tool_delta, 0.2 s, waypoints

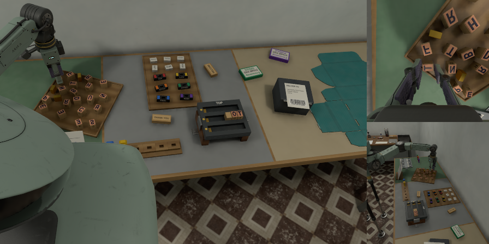R -401 824 809, 0 100 0, 45 0 -89, 29. Base. Camera 865, 6 80 60, 100 -7 0

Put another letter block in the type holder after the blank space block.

R500500502500500498490 B500499500
